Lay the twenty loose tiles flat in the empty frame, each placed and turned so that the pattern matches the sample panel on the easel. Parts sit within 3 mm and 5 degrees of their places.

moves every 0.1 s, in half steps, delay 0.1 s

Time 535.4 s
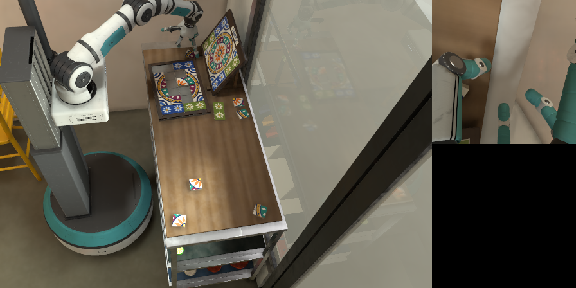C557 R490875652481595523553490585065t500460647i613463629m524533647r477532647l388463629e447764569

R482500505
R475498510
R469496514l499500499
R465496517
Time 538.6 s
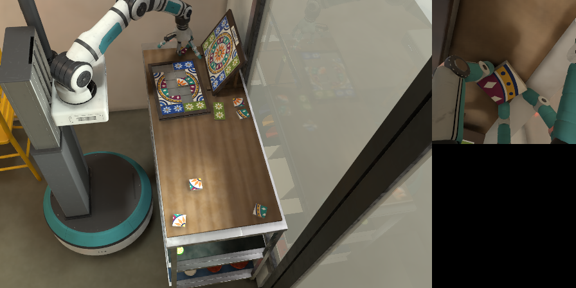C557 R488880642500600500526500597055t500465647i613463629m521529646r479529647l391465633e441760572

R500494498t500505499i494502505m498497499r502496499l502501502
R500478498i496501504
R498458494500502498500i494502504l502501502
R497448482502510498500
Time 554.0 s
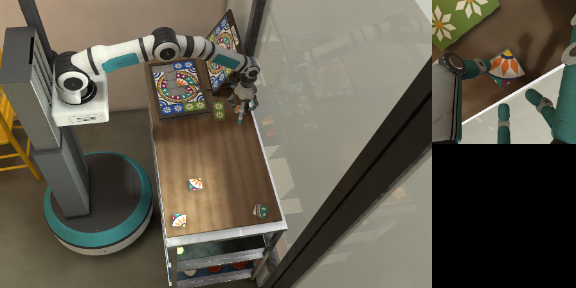C557 R565873546500600499599500515065t500460647i612464630m524532647r476532646l388464630e476764523

R498502498502500500500
hold
hold
R496516500500502500500
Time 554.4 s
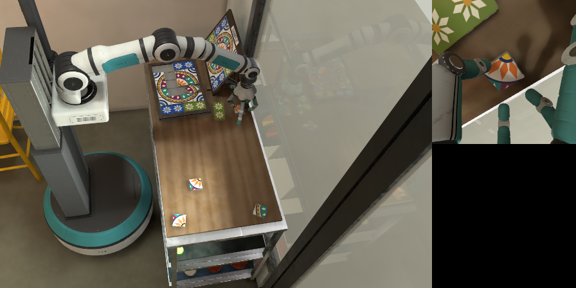C557 R565874546500600500599500515065t500460647i612464630m524532647r476532646l388464630e476764523

R492534503t500502500m499499500r501499500l499499499
R492536501500502500500t500505500m497496500r503497500
R498520498t500505500r503497500
R498508498t500505500m497496500r503497500l499500499
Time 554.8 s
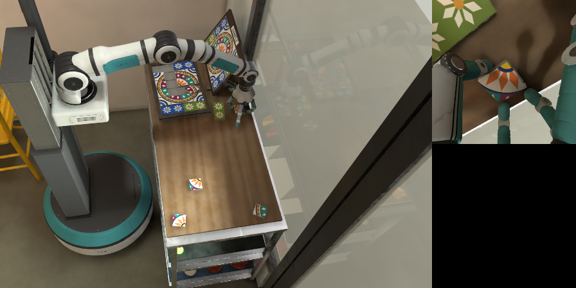C557 R564880547500600500599500513059t500463647i612464630m522530647r478531646l388463630e477767524

Rt500501500m499499500r500499500
R498498498t500504499i499500500m498497499r501498499l501501501
Ri497501503l503501503
Rt500505498i496501503r502497499l504501503
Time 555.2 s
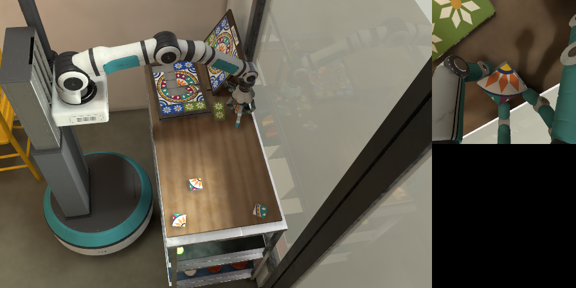C557 R564881547500600500599500513055t500465647i609465633m521529647r479529646l390464632e477769524

R498492498i498501502m498497499l503501503
R498482498t500504499i498501501
R500468498i497501503m498496499l504501503
R497458492500498500500l503501502
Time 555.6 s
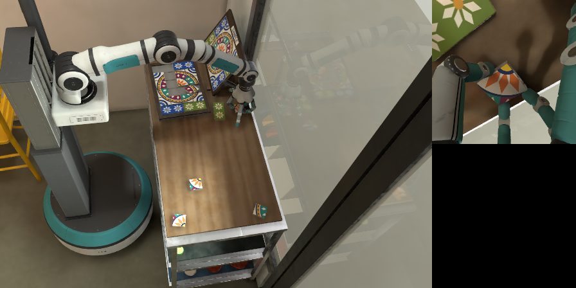C557 R564877547500600500599500513054t500466647i606466635m520529647r480529646l394465635e477766524

R492460471500492500500i496501503
R484470449500484500500i498500501l503501502
R472476444500478500500l504501502
R457476457500474500500i499500500m499497499l504501503
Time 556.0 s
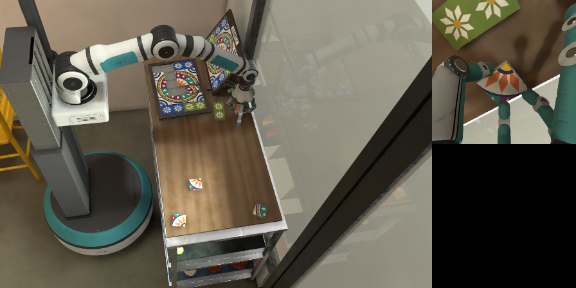C557 R562872540500600500598500521054t500465647i602466638m520529647r480529646l397467637e476759521

R438478480500476502500i498501502
R422482506500482502500
R406488529502492500500
R395490544i502500498
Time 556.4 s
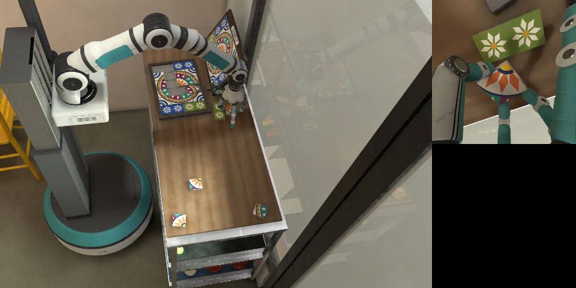C557 R545868539501600501593499536054t500465647i601467639m521529647r480529646l400467640e468740520

R399494545500502500500i504499497l500500499
R409496547500504498500
R415498548502504498500i499500500
R412500555502506498500i499500500m499496499
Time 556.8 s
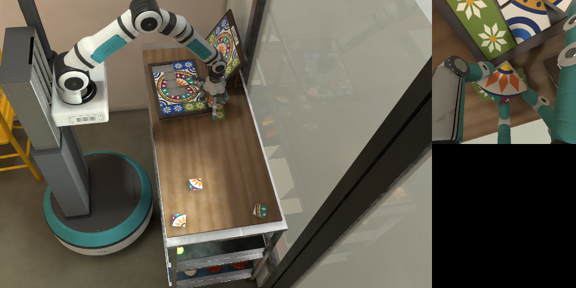C557 R525867549502600501594497534054t500465647i604466637m521529647r480529646l401468639e459729525

R402504563502508496500
R393508572502510494500i497501502l500500501
R399514566503508490500
R414520554505508488500
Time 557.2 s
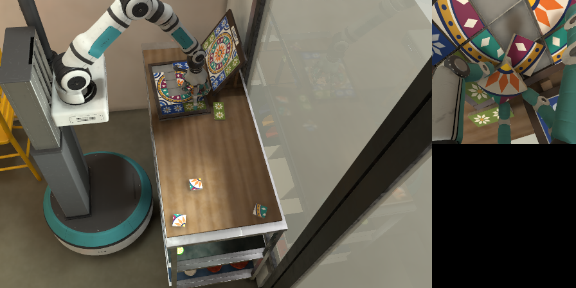C557 R504869564508600502596492528054t500465647i601467638m521528647r480529646l400467639e449723533

R440518536505506490500
R464510523504504494500
R483502509502502496500
hold
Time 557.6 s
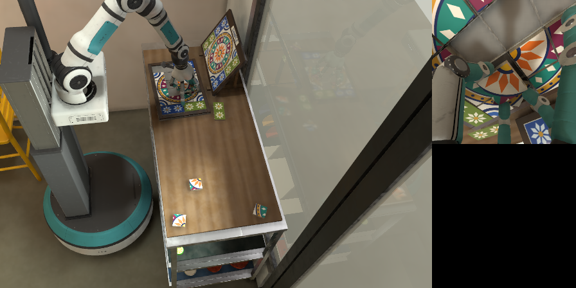C557 R495872570514599503596485524054t500465647i600468639m521528647r480529646l400467640e445722538

R498498498
Rm498497499r500498500l499500499
hold
hold
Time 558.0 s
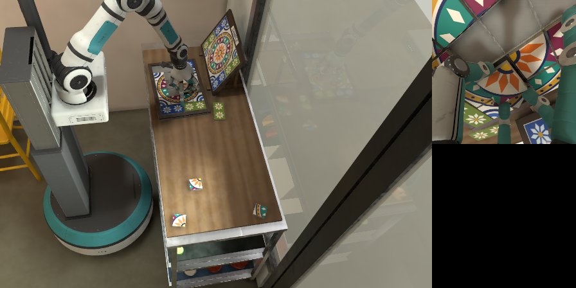C557 R495872570514599503596485524054t500465647i600468639m521528647r480529646l400467639e445722538

R500506498l501500500
R500514496t500503499l501500500
R500516496t500501500m500499500r500499500
R496516496t500499500m500501500r500501501l499500500
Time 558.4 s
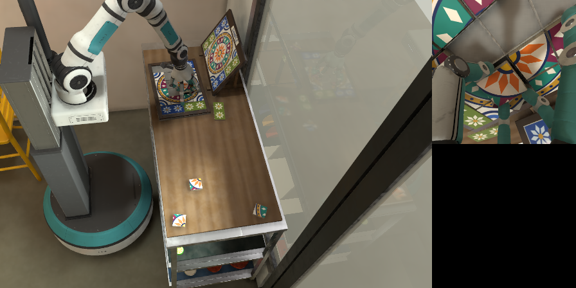C557 R496874570515599504596485524054t500465647i600468639m520528646r480528645l401468639e446723538

Rm501501500r499502501
R494514496m501501500
Rt500499500m502501500r498503502
Rt500497500m502503500r497505503
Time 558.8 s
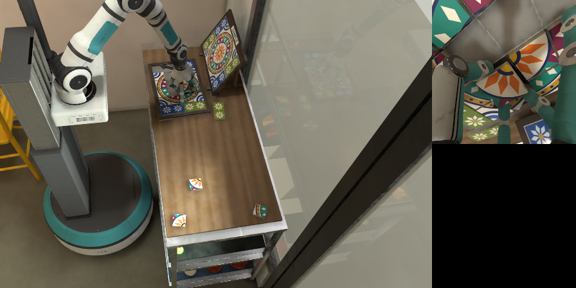C557 R496874570516599503596484524056t500463647i600468639m521530647r480528644l400467639e446723539

R494512496502500504500t500496500m502503500r496506503
Rr495507503
Rt500499500r495507504
Rr494508504
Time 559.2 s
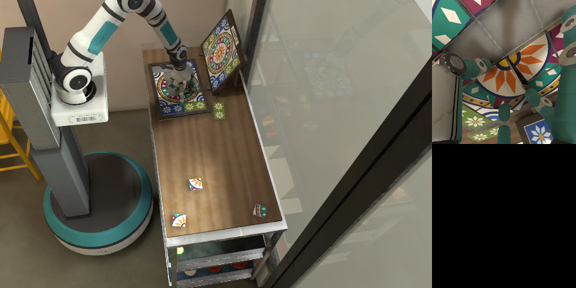C557 R496874570516599504596484524062t500460647i600468639m523532647r479530644l400468639e446723539

R498510496r494508505
R498502496r493509505
R500492496500502504500
R508484493500514504500r492509504
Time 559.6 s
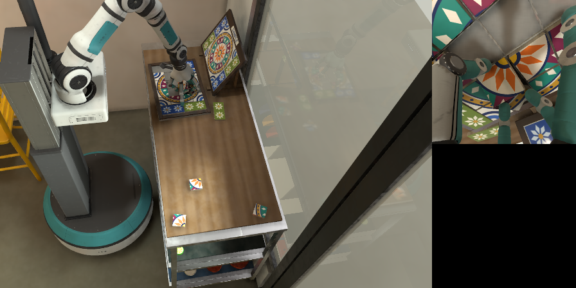C557 R495874570516599504596484524064t500460647i600468639m523532647r478532646l400468639e445723539

R520478493500530502500r494506502
R533476490500552500500i504499497r500499499l497499497
R545480487500570500500i508497494r504494498l492497494
R551488486500576500500i510497492l490497492
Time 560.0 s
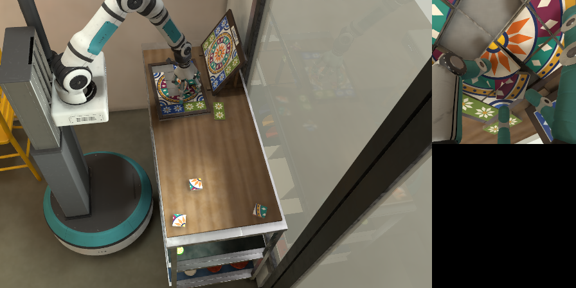C557 R503869568515599498598485489068t500460647i603467637m523532647r473537648l397467637e446723537

R549494488498572498500i509497493r503496499l492497493
R535498489498554498500i506498495l495498495
R520500493500532498500
R508510495500514500500
